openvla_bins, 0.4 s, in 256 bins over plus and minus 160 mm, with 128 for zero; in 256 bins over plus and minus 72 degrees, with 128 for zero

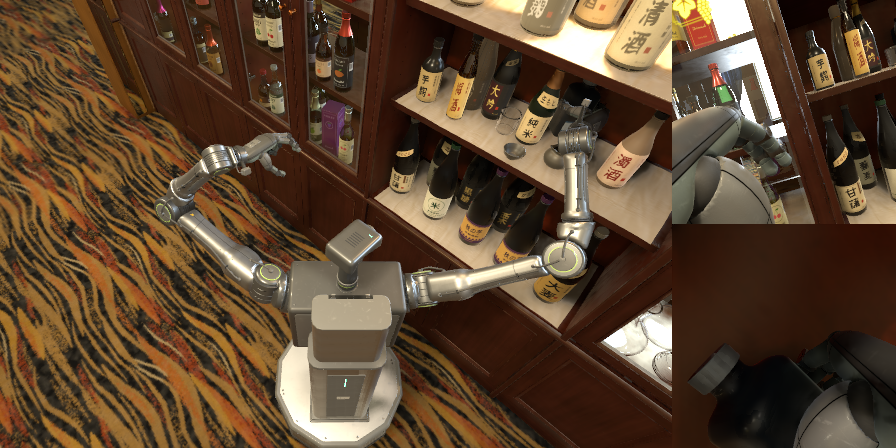R 770 -384 1252, -4 -65 76, 100 -1 5, 73, tips 18 9 148, 25 100 149, 5 100 149, -15 100 145, -33 102 130. L -161 -214 1319, 59 31 75, -48 88 0, 78, tips 18 -8 148, 28 -103 149, 8 -103 149, -12 -48 79, -26 -47 71. Camera 2110, 3 -62 -79

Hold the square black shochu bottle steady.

122 125 101 128 128 128 130 128 128 128 128 128 128 128 128 128 128 128 128 128 128 128 149 127 123 134 135 143 173 128 128 128 128 128 128 128 128 128 128 128 128 128 128 128
